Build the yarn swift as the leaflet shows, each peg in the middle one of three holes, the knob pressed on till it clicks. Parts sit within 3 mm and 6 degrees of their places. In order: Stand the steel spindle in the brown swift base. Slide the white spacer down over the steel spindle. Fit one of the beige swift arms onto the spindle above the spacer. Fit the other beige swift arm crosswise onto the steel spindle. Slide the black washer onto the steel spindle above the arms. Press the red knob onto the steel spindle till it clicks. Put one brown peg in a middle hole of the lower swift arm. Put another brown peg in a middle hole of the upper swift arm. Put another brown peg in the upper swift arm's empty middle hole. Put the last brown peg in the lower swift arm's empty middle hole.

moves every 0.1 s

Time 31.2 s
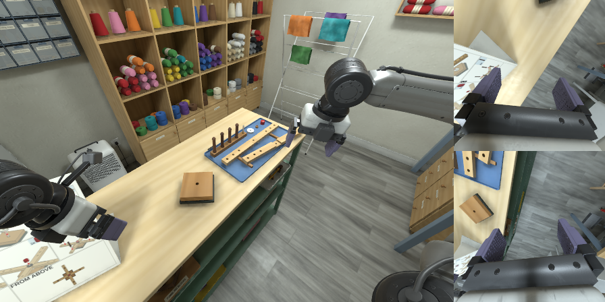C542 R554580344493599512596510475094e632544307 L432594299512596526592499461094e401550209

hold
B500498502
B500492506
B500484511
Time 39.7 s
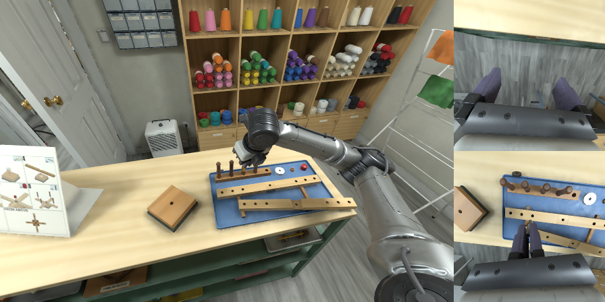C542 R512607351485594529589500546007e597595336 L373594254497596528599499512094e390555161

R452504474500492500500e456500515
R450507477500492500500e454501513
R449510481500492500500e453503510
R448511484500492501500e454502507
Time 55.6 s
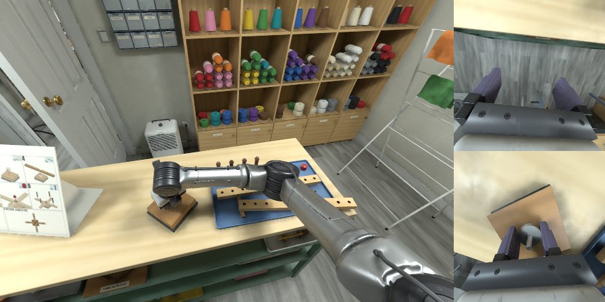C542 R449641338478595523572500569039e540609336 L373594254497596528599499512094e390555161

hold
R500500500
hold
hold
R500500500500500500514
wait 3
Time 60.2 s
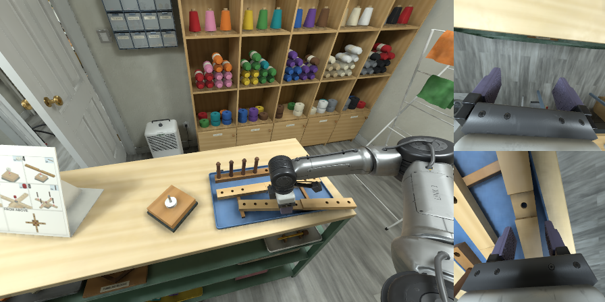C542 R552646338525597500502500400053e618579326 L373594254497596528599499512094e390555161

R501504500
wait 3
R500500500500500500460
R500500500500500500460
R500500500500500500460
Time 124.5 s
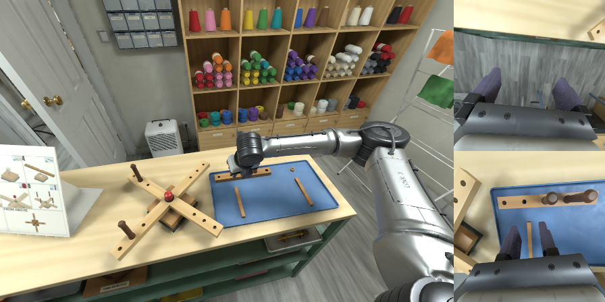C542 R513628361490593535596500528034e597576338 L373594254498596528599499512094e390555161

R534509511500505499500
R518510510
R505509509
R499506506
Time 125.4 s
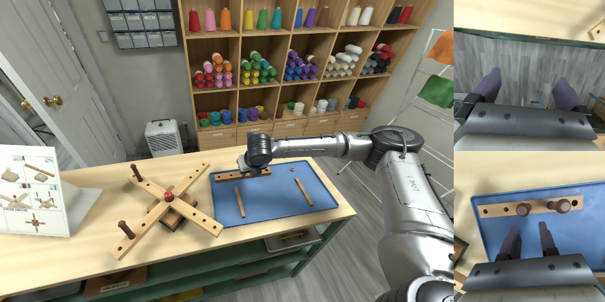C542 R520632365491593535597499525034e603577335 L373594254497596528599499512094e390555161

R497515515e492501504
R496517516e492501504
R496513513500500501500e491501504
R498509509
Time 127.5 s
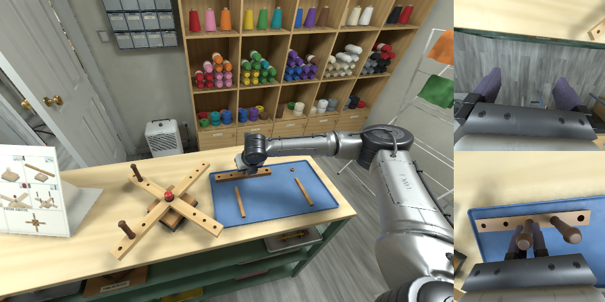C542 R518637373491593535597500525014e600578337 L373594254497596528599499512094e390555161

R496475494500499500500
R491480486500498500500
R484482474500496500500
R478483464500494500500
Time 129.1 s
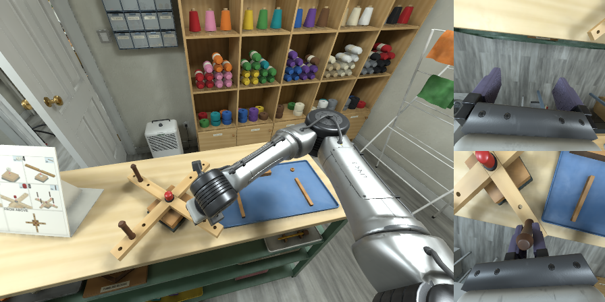C542 R484620316480593530583500555014e562571345 L373594254497596528599499512094e390555161

R500511500
R501507500
R500503500
R500502500
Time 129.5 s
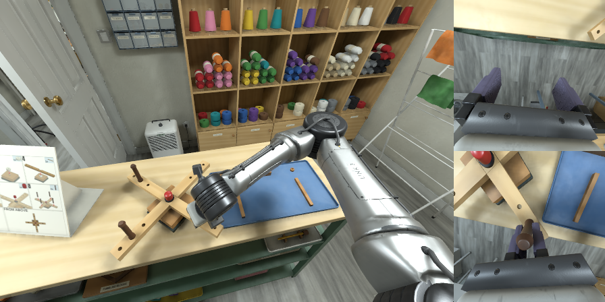C542 R484622316480593530583500555014e562573345 L373594254497596528599499512094e390555161

hold
hold
hold
R499503499
R499506498
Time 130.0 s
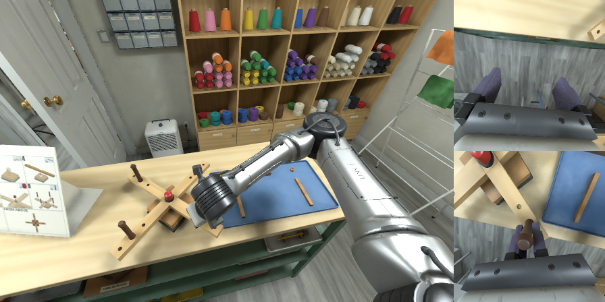C542 R484623316480593530583500555014e562574345 L373594254497596528599499512094e390555161

R500508499
R500508500
R500508500
R500508499
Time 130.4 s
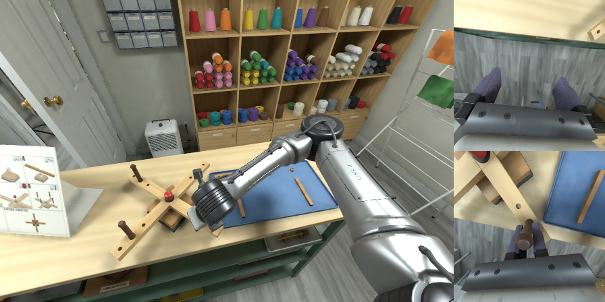C542 R484627315480593530583500555014e561576345 L373594254497596528599499512094e390555161

R500506500
R500503500
hold
hold
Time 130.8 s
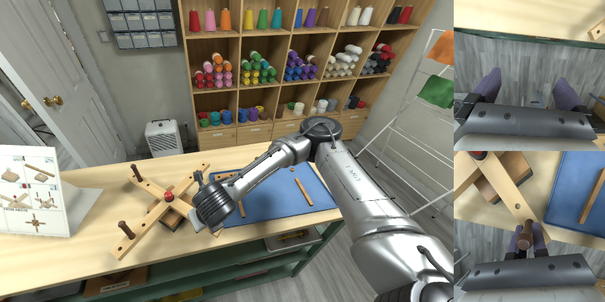C542 R484628315480593530583500555014e561577345 L373594254497596528599499512094e390555161

R500500500500499500514
hold
hold
hold
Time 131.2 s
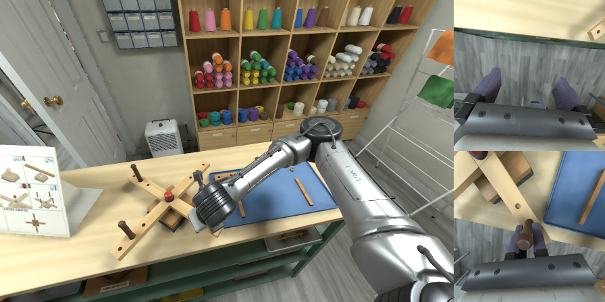C542 R484628315480593530583500556018e561577345 L373594254497596528599499512094e390555161

hold
hold
hold
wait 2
R502489497500500500506
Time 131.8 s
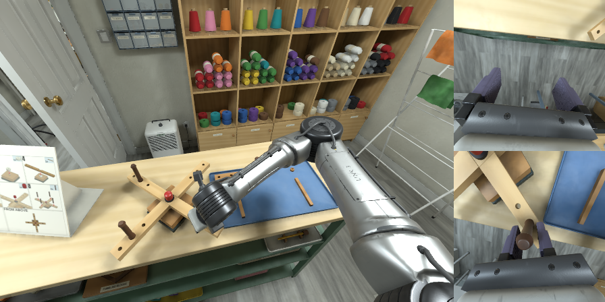C542 R484628315480593530583500556028e561577345 L373594254497596528599499512094e390555161

R505477493500501500500
R510466492
R515461494500502500500
R523465503500504500500
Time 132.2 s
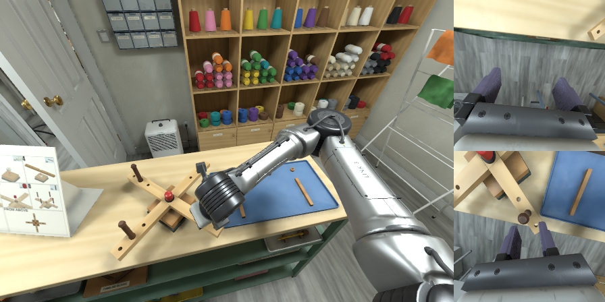C542 R488615312480593530584500554034e564570345 L373594254497596528599499512094e390555161

R530475514500505499500
R534487526500506499500
R536498534500506500500
R536507538500507500500
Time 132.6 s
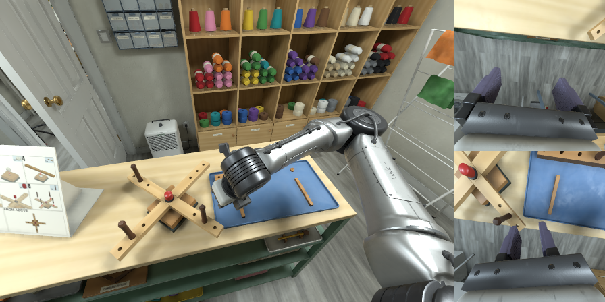C542 R502608322483593532588500547034e584569342 L373594254497596528599499512094e390555161

R534513539500507500500
R532516540500507500500
R531519540500508500500
R529520539500508500500
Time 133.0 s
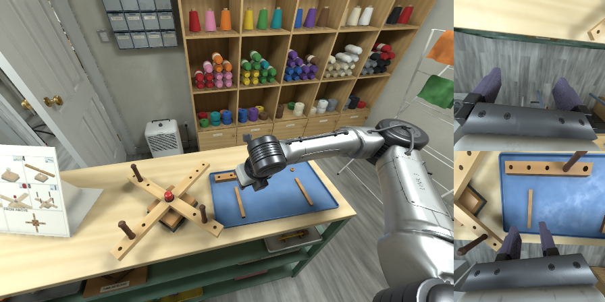C542 R517615340486593533593501537034e604574335 L373594254497596528599499512094e390555161

R528522539500507500500
R527523540500506500500
R525523539501506499500
R520522535501505499500
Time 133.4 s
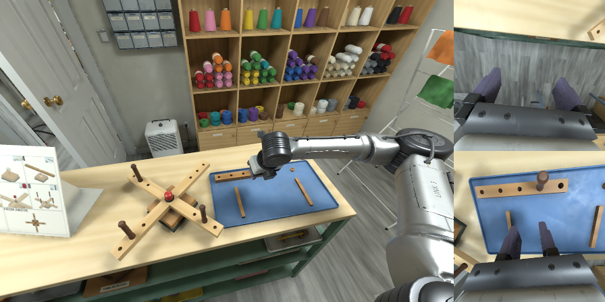C542 R529625357490593534596500527034e614576329 L373594254498596528599499512094e390555161

R515520530500504500500
R507515521
R501510512
R498506505
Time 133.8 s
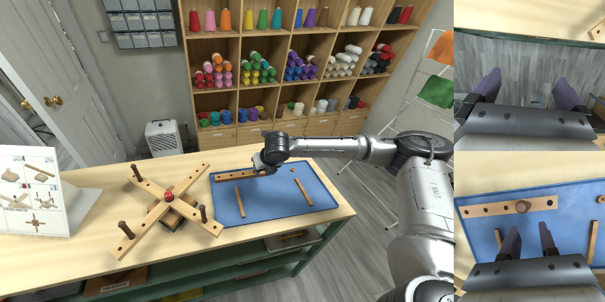C542 R533632367492594534597500524034e614577329 L373594254497596528599499512094e390555161

R498503502
hold
hold
hold
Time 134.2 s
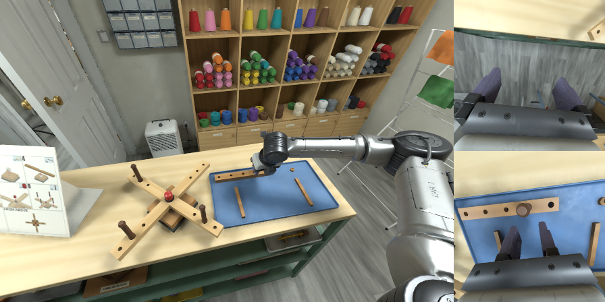C542 R532633368492593535597500524034e614577329 L373594254497596528599499512094e390555161

R498507508
R496514516
R496515517
R497513513e492500506
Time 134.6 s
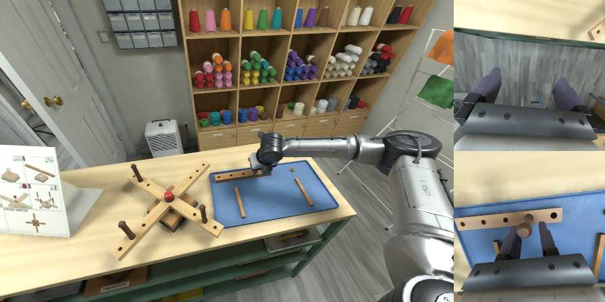C542 R531638373492594534597500524034e611578331 L373594254497596528599499512094e390555161

R498509508e494499504
R499504504e497499502
hold
hold
R500500500
hold
R500500500500500500466
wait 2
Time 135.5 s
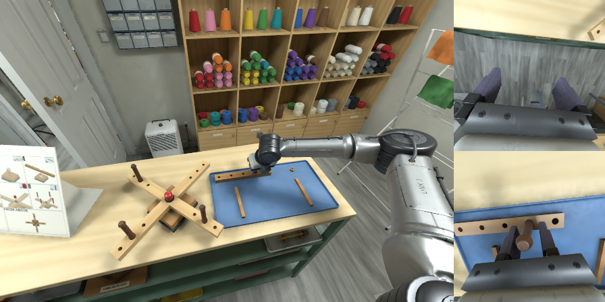C542 R531640375491593535597500524034e609578332 L373594254497596528599499512094e390555161

hold
hold
hold
hold
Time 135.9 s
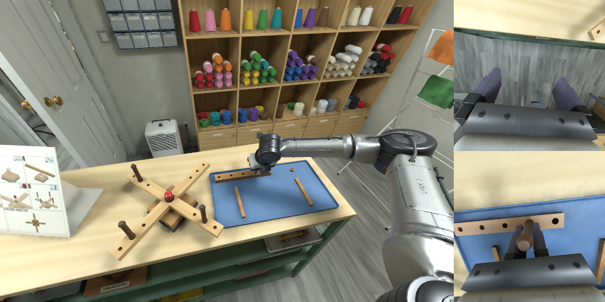C542 R531640375491593535597500524015e609578332 L373594254497596528599499512094e390555161

hold
hold
hold
R500488500
R498476500
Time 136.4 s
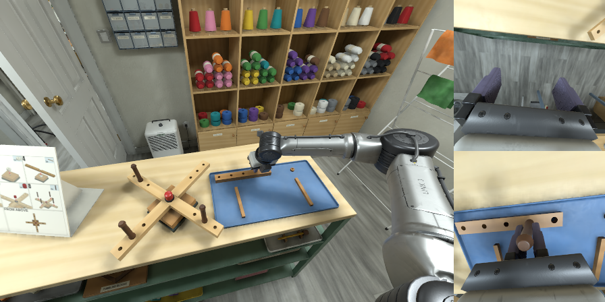C542 R531636375491593535597500524014e610577332 L373594254497596528599499512094e390555161

R491475499500499500500
R481479498500497500500
R467481496500495500500
R456481494500493500500
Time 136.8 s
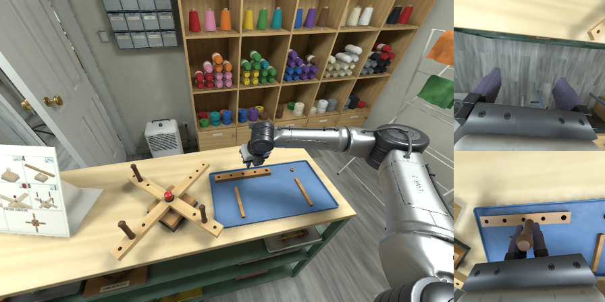C542 R520627374489593534596500529014e605576335 L373594254497596528599499512094e390555161

R449482494501491500500
R448484493501490500500e459492516 Le500500501
R448486493500490500500
R448487493500491500500
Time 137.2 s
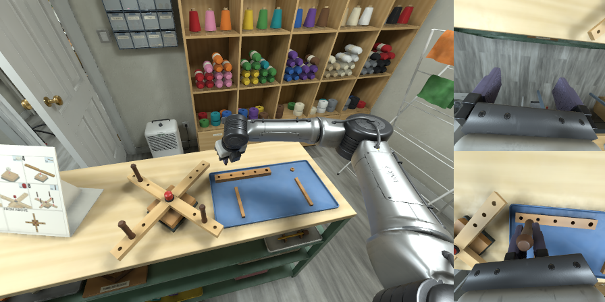C542 R497620371485593533590499543014e587573342 L373594254497596528599499512094e390555161

R448490493500491500500
R448492492500491501500
R454497493500493501500
R463502495500495500500
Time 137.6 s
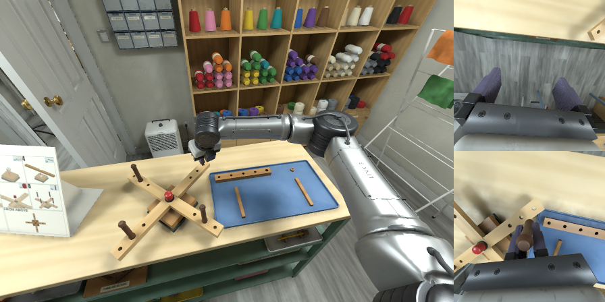C542 R476618368481593530585500553014e568572345 L373594254497596528599499512094e390555161

R478508497500497500500
R491511499
R499510500
R500507500
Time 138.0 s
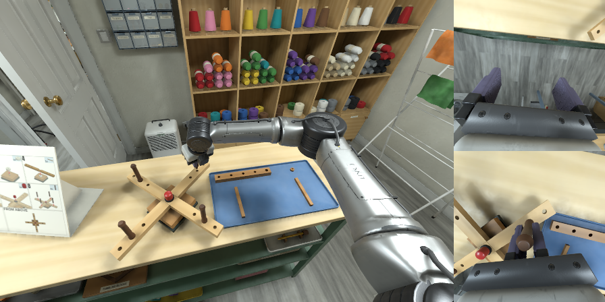C542 R471622367480593530584500555014e562574345 L373594254497596528599499512094e390555161

R500504500
R500502500
hold
hold
hold
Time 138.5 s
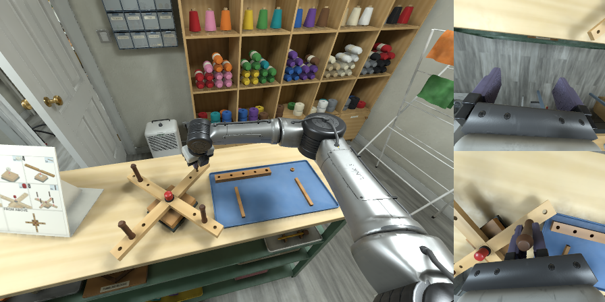C542 R471623367480593530584500555014e562574345 L373594254497596528599499512094e390555161

R501503500
R501507499
R500509499e500501501
R500508499e499500501
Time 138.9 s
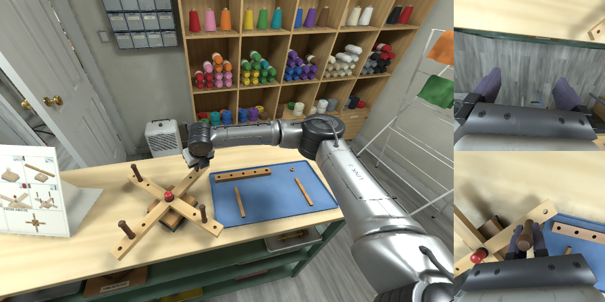C542 R472626367480593530584500555014e562575345 L373594254497596528599499512094e390555161

R500507500e500501500
R500508500
R500506500
R500503500
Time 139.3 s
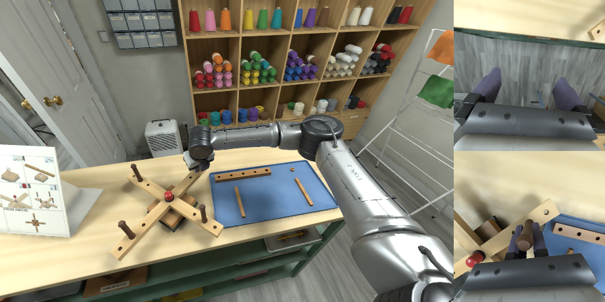C542 R472628367480593530584500555014e562576345 L373594254497596528599499512094e390555161

hold
hold
R500500500500499500514
hold
R500500500500500500500
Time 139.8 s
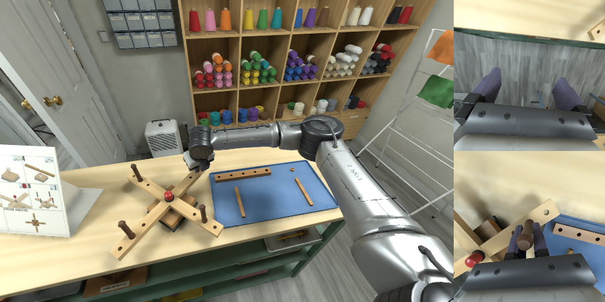C542 R472628367480593530583500556020e562576345 L373594254497596528599499512094e390555161

hold
hold
hold
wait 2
R504493494500500500532
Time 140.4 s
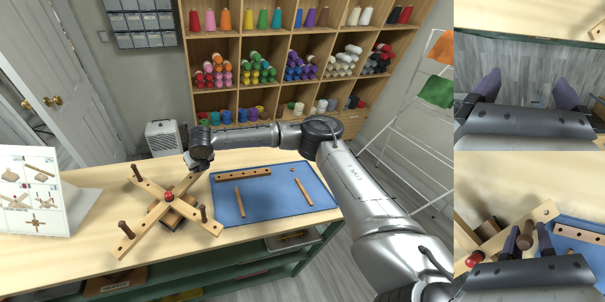C542 R472628367480593530583500555028e562576345 L373594254497596528599499512094e390555161

R509485488
R514477483
R518472482
R522469488
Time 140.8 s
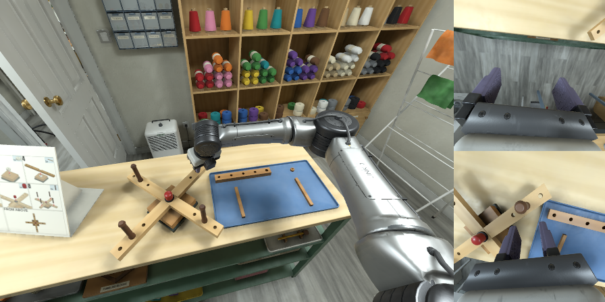C542 R479617360480593530583500555040e568572345 L373594254497596528599499512094e390555161

R526467494
R527467497
R525470496
R518477495
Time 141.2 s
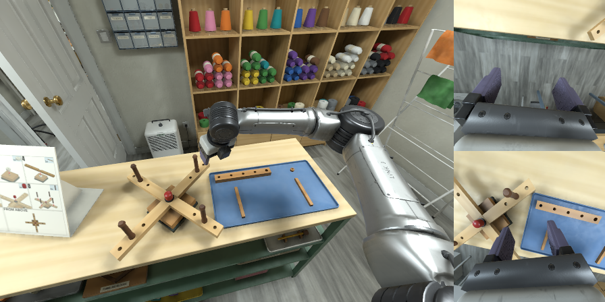C542 R489605358480593530583500555060e579568343 L373594254498596528599499512094e390555161

R511486496
R505493498
R502498499
hold
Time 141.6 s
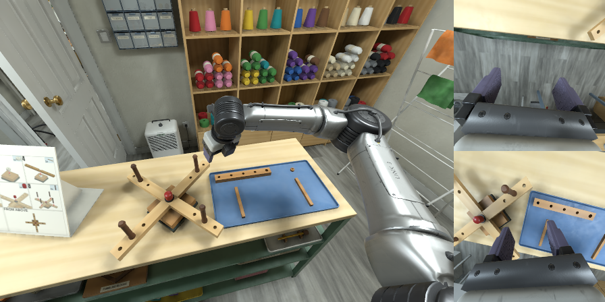C542 R492601357480593530583500555060e582567342 L373594254497596528599499512094e390555161

hold
hold
hold
hold
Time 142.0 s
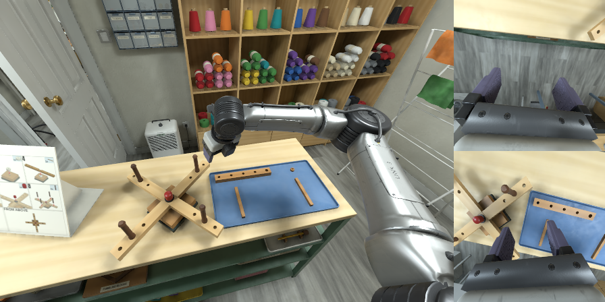C542 R492601357480593530583500555060e582567342 L373594254497596528599499512094e390555161

hold
hold
hold
hold
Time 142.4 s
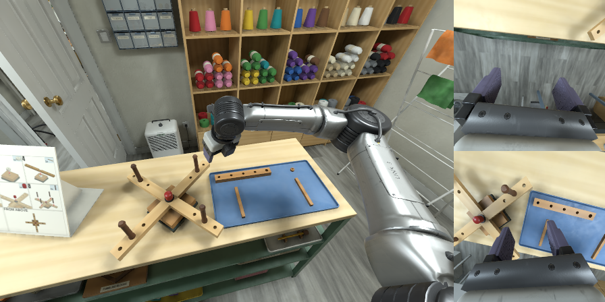C542 R492601357480593530583500555060e582567342 L373594254497596528599499512094e390555161

done
